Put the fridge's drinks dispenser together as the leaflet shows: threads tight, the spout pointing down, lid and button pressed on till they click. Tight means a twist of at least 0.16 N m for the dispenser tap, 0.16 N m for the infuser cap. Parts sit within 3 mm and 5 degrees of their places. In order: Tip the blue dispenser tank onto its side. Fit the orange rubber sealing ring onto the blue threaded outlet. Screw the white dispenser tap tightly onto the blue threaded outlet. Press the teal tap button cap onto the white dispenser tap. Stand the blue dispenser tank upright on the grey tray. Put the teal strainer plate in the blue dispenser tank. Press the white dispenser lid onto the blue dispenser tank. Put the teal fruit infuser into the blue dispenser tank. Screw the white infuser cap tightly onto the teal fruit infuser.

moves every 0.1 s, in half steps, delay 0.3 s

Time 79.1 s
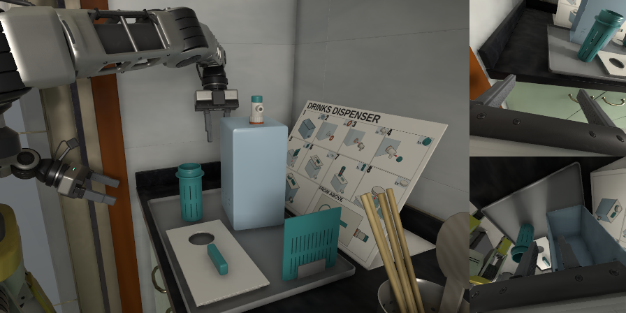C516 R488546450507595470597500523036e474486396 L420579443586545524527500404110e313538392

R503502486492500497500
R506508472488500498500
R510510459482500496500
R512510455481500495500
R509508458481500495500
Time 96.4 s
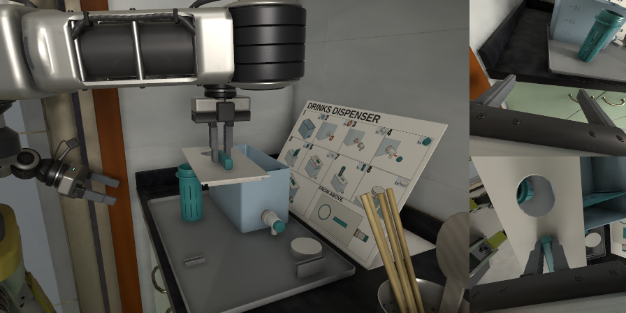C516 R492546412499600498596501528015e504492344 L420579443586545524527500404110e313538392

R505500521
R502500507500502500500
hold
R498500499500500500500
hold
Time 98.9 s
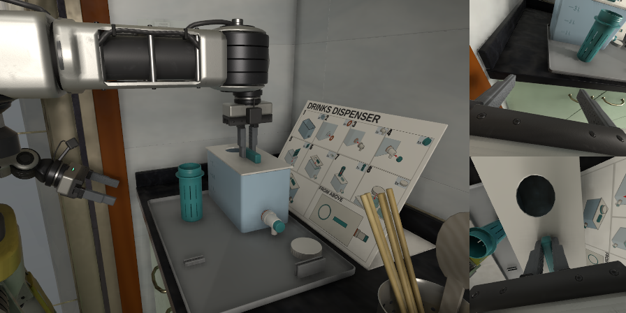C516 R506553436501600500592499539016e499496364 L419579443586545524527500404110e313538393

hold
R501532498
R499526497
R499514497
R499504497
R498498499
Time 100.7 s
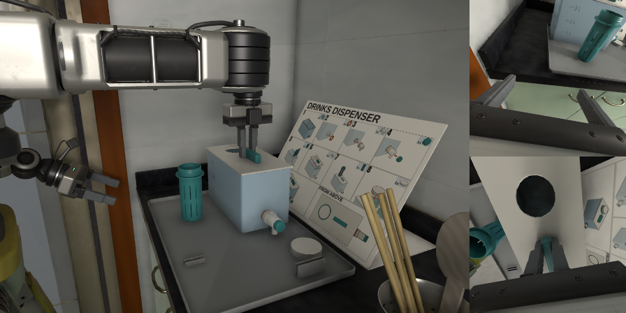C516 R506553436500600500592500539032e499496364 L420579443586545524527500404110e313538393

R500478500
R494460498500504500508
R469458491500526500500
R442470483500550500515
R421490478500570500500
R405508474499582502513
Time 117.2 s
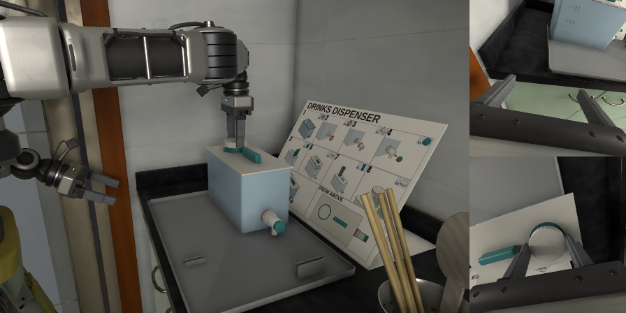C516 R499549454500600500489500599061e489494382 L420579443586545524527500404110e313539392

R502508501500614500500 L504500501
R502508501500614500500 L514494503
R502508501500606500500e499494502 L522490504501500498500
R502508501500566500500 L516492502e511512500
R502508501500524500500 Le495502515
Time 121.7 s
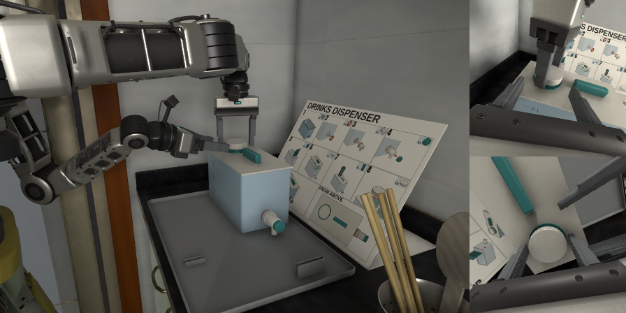C516 R499551453500600499401500484072e488492383 L489548448583526549550500414079e381568433

R499498502500412500500 L549512528
R499500502500424500500 L542512526
R502500501500446500500 L526512516
R500498500500472500500 L512510507
R500498500500492500460 L506508502500500500477
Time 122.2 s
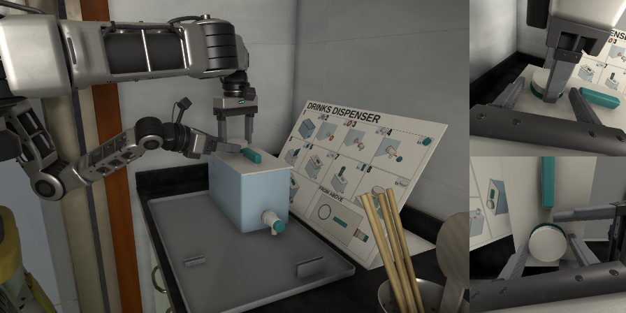C516 R499550454500600499429500430072e488492383 L499550453583526549550500414079e388566435

R500500500500500500460
R502502501500502500460
R500502500500500500490 L499508502
R500502500500506500490
R500502500500526500490
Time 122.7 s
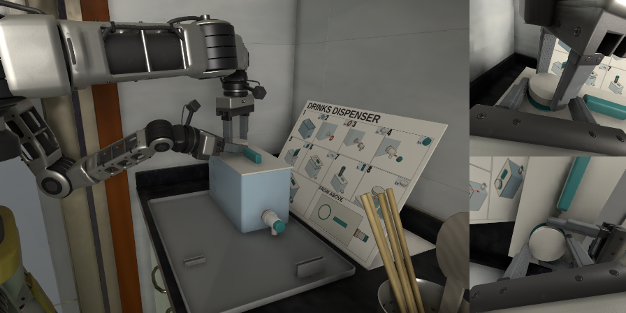C516 R499550454500600500443500418061e488492383 L501551455584525549550500414067e389565436

R500504500500548500500
R500504500500566500500
R500504500500578500500
R500504500500572500500
R500504500500558500500
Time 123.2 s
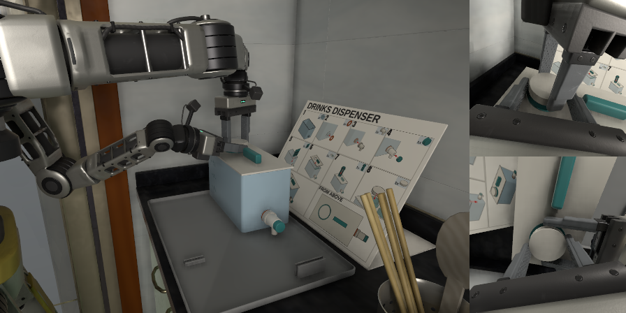C516 R499550454500600500424500435060e488492383 L501551455584525549550500413067e389565436

R500504500500542500500
R500504500500528500500
hold
hold
R500502500500504500514 L499508502497498501515
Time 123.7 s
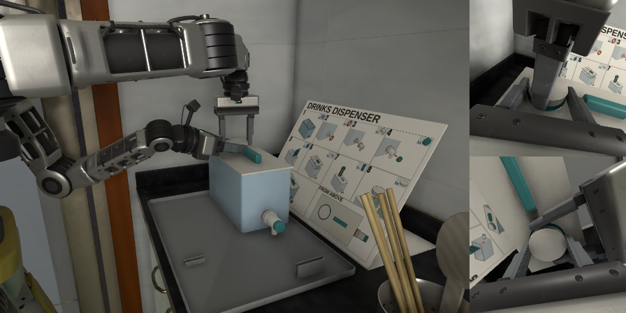C516 R500550454500600500402500482060e488492383 L501551455584525548550500413067e389565436

hold
hold
hold
hold
R500492500 L498506499
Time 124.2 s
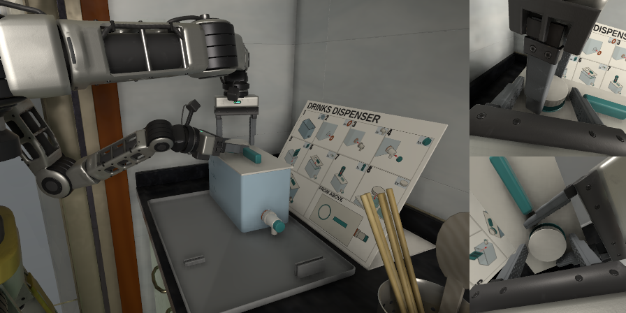C516 R499550454500600500401500486074e488492383 L501551455584525548550500413082e389565436

R500476500 L496500499
R505454493 L484494492
R509436482 L465486479499500502500e480506497
R511428470 L446480468e467510492
R515428463 L433482461e456514482
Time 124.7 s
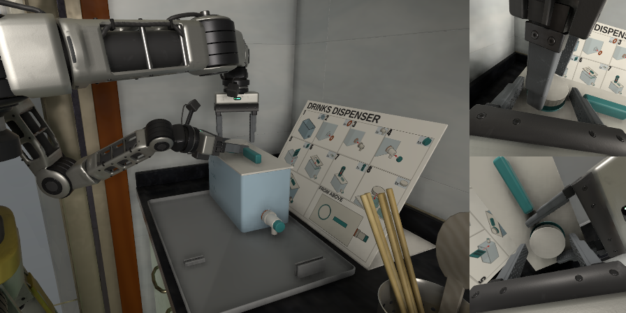C516 R500545453500600500401500487074e489489382 L500550454584526549550500414082e388566435

R514444467 L431484460e452514481
R510464478 L435486462e458510493
R504482489 L449490471e468506499
L468494482
L484496490
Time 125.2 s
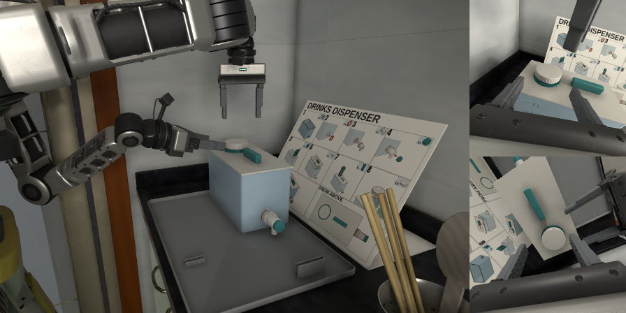C516 R503529445500600500401500487074e492481374 L483545444584526548550500413082e377569433

hold
hold
R500500500 L500500500
hold
hold
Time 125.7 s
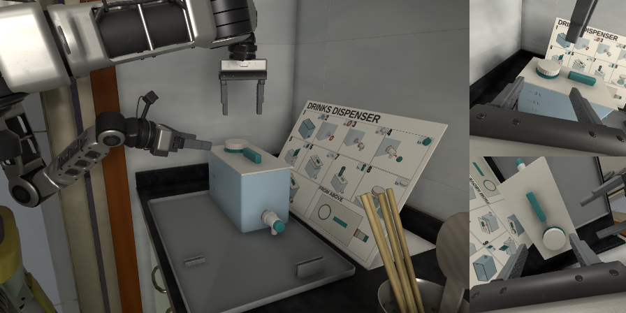C516 R503528445500600500401500487074e493480374 L478545442583526549550500414082e374569432

hold
hold
hold
hold
hold
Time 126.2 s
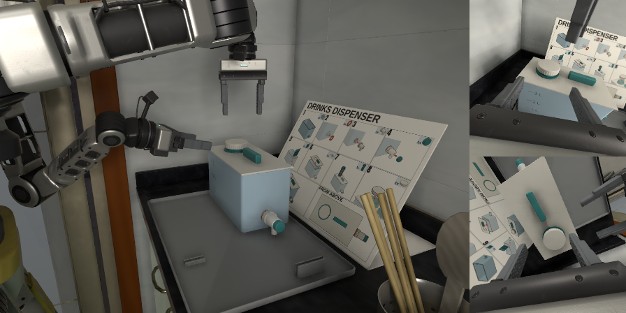C516 R503528445500600500401500487074e493480374 L478545441583526549550500414082e374569432

hold
hold
hold
hold
hold
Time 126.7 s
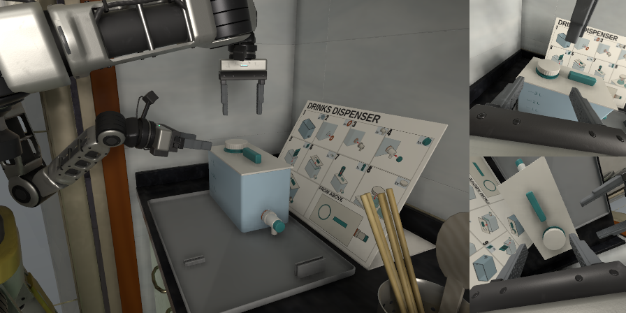C516 R503528445500600500401500487074e493480374 L478545441583526549550500414082e374569432

done
